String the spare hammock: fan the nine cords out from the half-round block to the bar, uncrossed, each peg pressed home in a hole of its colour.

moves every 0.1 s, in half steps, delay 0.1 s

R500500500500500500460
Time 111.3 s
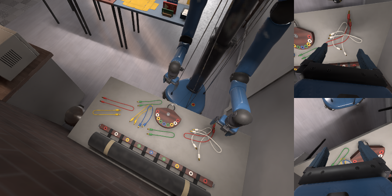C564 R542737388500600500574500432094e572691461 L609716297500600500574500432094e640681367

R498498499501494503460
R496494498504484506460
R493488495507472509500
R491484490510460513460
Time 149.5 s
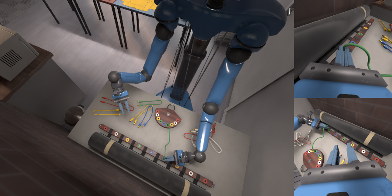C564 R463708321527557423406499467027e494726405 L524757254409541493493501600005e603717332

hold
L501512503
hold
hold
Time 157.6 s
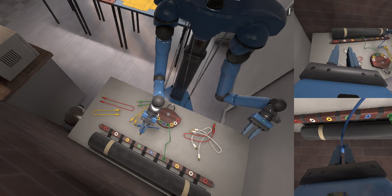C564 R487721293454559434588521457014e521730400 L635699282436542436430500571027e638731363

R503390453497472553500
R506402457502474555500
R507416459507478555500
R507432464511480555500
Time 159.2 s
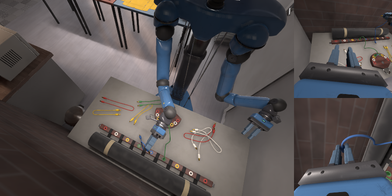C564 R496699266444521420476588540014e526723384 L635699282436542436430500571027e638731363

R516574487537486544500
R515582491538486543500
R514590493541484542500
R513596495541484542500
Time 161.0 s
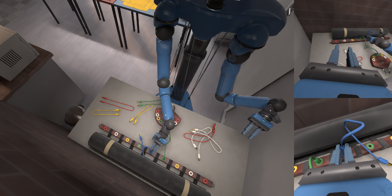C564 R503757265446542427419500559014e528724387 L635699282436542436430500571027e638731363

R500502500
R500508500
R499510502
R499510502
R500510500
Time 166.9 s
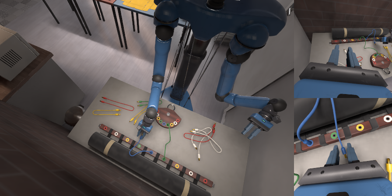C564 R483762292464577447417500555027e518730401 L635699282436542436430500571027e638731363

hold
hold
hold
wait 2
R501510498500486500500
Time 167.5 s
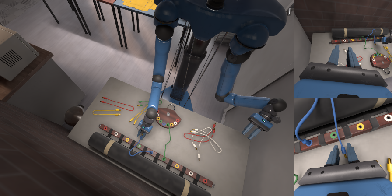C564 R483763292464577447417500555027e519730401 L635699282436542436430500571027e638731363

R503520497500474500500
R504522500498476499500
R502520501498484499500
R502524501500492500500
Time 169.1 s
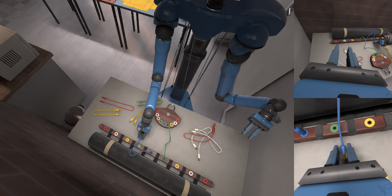C564 R484772291474576441408500540027e518731404 L635699282436542436430500571027e638731363

hold
hold
hold
hold
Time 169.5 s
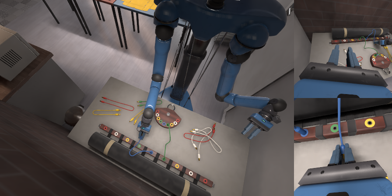C564 R484772291475576441408500540015e518731404 L635699282436542436430500571027e638731363

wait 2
R500478500500508500500
R501456503500516500500
R507450505500530500500
R512456507500544500500
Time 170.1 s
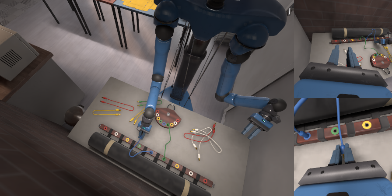C564 R484767291471576442411500545014e518731403 L635699282436542436430500571027e638731363

R521468511500554500500
R526478516502558501500
R530484517502560501500
R531490518501562498500
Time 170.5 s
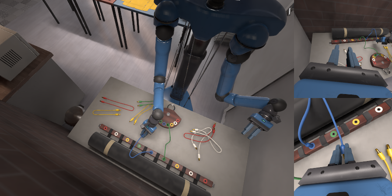C564 R488759294452576457434500575014e522729397 L635699282436542436430500571027e638731363

R534496517501562498500
R536498518500560500500
R537502520500560500500
R537508520500560500500
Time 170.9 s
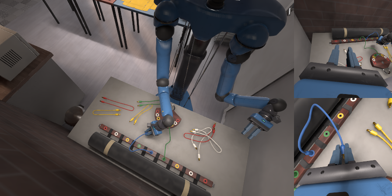C564 R495758298438577484475500597014e527724386 L635699282436542436430500571027e638731363

R533514519500560500500
R530522517500558500500
R523528512501546498500
R514530508499534497500
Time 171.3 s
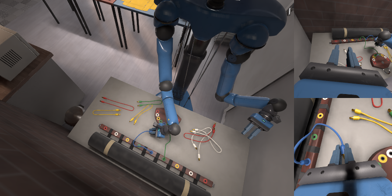C564 R503761302436576513520500598014e531716374 L635699282436542436430500571027e638731363

R507526505498520499500
R503522503
R500512500
R500506500
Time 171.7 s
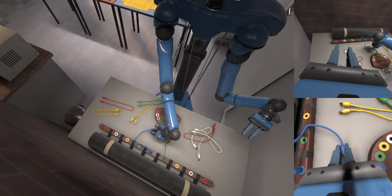C564 R505767303440576523536500593014e531711368 L635699282436542436430500571027e638731363

hold
hold
hold
R500508500
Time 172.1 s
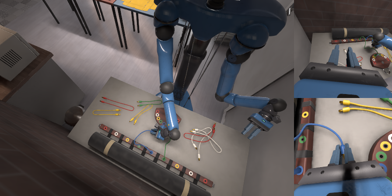C564 R505768303440577523536500593014e531711368 L635699282436542436430500571027e638731363

R500516500
R500516500
R500510500
hold
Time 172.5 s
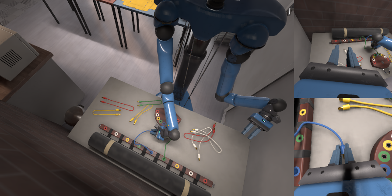C564 R505771303440577523536500593014e531710368 L635699282436542436430500571027e638731363

R500500500
hold
hold
R500500500500500500523
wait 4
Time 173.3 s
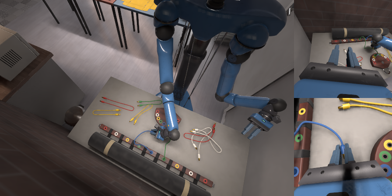C564 R505771303440577523536500593014e531710367 L635699282436542436430500571027e638731363

hold
hold
hold
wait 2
R500492500
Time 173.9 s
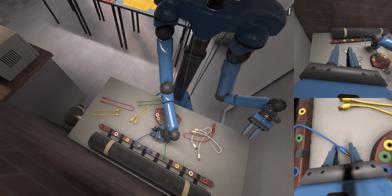C564 R505771303440577523536500593037e531710367 L635699282436542436430500571027e638731363

R500482500
R499468502
R499456502
R500458500
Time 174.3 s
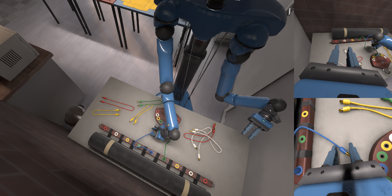C564 R505768303440577523536500593037e531711368 L635699282436542436430500571027e638731363

R500474500
R500490500
R500496500
hold
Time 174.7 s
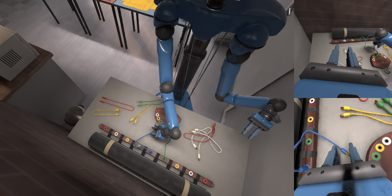C564 R505762303440577523536500593037e531711369 L635699282436542436430500571027e638731363

hold
R500494496493508497489
R499492493483514493500
R497500497476526490500
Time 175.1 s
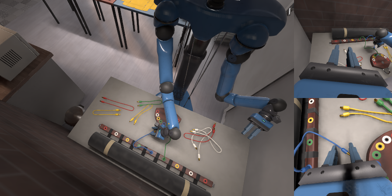C564 R505761302442578522539503592036e531711369 L635699282436542436430500571027e638731363

R496510505473536486500
R494514508474544484500
R494516508475550483500
R495516507475552483500
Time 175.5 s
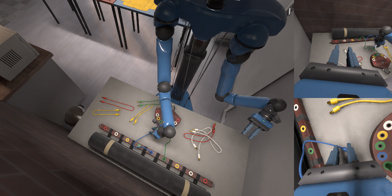C564 R504763303457588520565515575026e527713371 L635699282436542436430500571027e638731363

R494514508477554482500
R494512508482554481500
R493510506484556482500
R493508506486556483500
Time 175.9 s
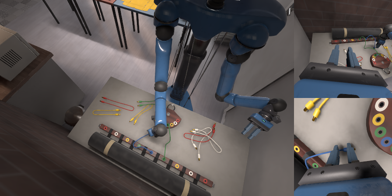C564 R503766305478596519591513539026e521715373 L635699282436542436430500571027e638731363

R493506506490556483500
R494502504493556482500
R493498501495558481500
R493496501498558480500
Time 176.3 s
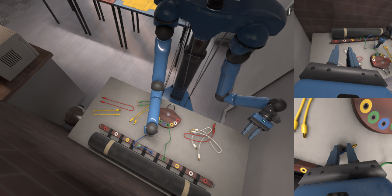C564 R501767305499599517600501496026e516716374 L635699282436542436430500571027e638731363

R494496499500556480500
R492492499502556481500
R492488499502556479500
R491486496505556478500
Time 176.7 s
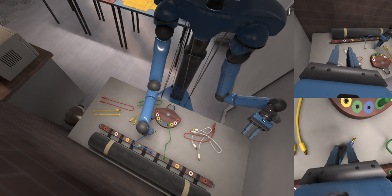C564 R500766305521597512588487454026e510715375 L635699282436542436430500571027e638731363

R492484494509556478500
R490480493512554477500
R490478493515554476500
R488476493517552475500
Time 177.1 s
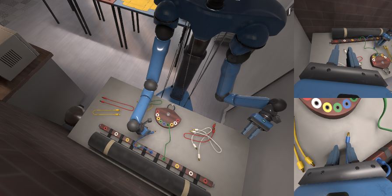C564 R498762304541591506558479421026e503713375 L635699282436542436430500571027e638731363

R488472493517550475500
R488468493520550474500
R489466491521548472500
R489470491519540476500
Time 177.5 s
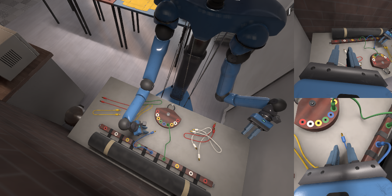C564 R495755302560580499519485403026e497711374 L635699282436542436430500571027e638731363

R490478493517528481500
R495486496509516489500
R498494499
hold
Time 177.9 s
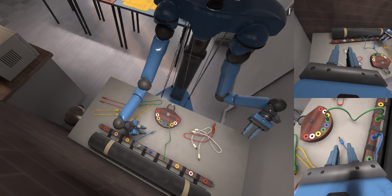C564 R493751301569573495499493400026e492708374 L635699282436542436430500571027e638731363

hold
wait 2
R502502501
hold
hold
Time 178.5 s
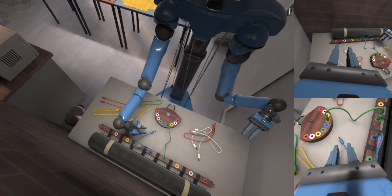C564 R493751301569573495500493400026e492708374 L635699282436542436430500571027e638731363

hold
B500497504
B498488516
B496475533
B494463548
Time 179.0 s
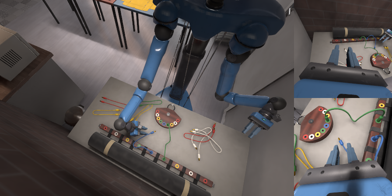C564 R495752299568573497503493400026e492708373 L638700285438542434427500569027e637731365

B494455558
B494452563
B494452563
B494457558
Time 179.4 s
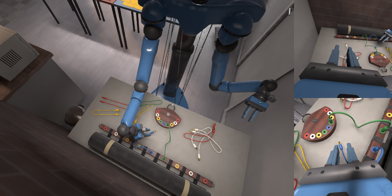C564 R501751297568573509521493402026e486708369 L644699310451542424416501555027e631731385

L504504495502500501500 B495465548
B497477533
L505502498 B499489516
hold
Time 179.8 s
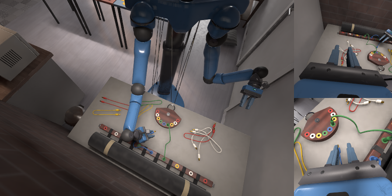C564 R506751296566572518533493406026e481708364 L646699326461542418410500543027e622731402

hold
hold
hold
hold
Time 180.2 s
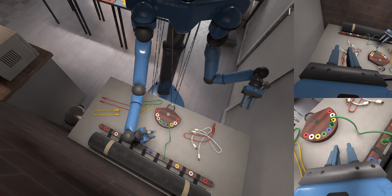C564 R508752295566573518533493406026e482708363 L648699325461542418410500543027e622731402

hold
hold
hold
hold
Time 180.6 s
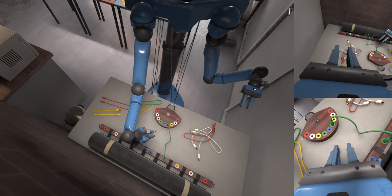C564 R507751295566573518533493406026e481708363 L647699325461542418410500543027e622731402

R496528514502494501500
R490554528504488502500
R493550532509488499500
R498534525512494498500
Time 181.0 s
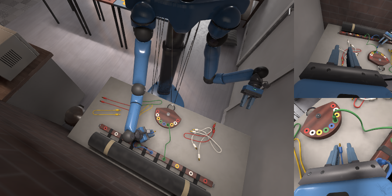C564 R506759299565572523538495408026e481709364 L647699325461542418410500543027e622731402

R501518513509498499500
R501508507
hold
hold
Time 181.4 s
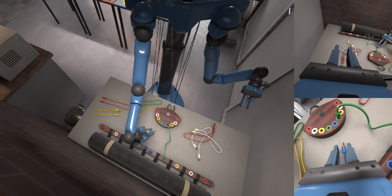C564 R506763302565571528540500408026e481708363 L647699325461542418410500543027e622731402

hold
hold
hold
R502518501500502500500
R501536503
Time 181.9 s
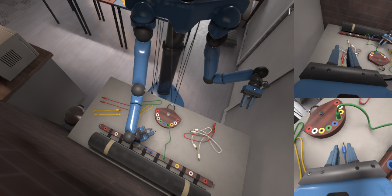C564 R506763302565571528540500408026e481708363 L647699325461542418410500543027e622731402

R501538503
R500530500
R501518498
R500510500
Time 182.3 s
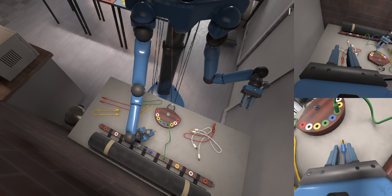C564 R506771302565571528539500408026e481706361 L647699325461542418410500543027e622731402

hold
hold
R500500500
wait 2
R500500500500500500474
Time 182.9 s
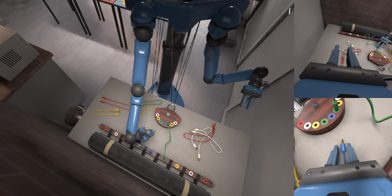C564 R506772302565571528539500408026e481706361 L647699325461542418410500543027e622731402

hold
hold
hold
hold
hold
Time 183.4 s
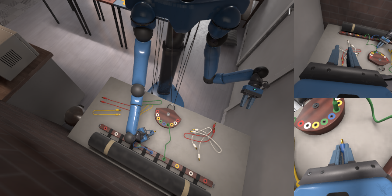C564 R506772302565571528539500408014e481706361 L647699325461542418410500543027e622731402

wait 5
R499500502
hold
hold
R498490488491500501500
R497482477480498502500
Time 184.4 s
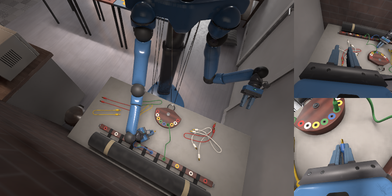C564 R506771302565571527539499408014e481706361 L647699325461542418410500543027e622731402

R497480472466490503500
R500480474454482500500
R505480478448476499500
R508480486446470499500
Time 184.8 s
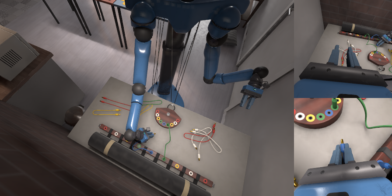C564 R506767296562577512548474416014e482711366 L647699325461542418410500543027e622731402

R510480491447466501500
R512480497449466502500
R516480503449464502500
R518482508448464504500
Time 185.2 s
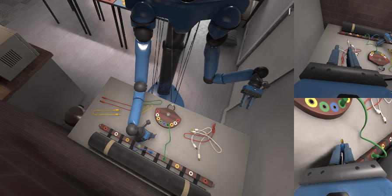C564 R508763294560580496566447448014e484718375 L647699325461542418410500543027e622731402

R519480511449464506500
R521480511451462507500
R524480515453460508500
R524480519453460508500
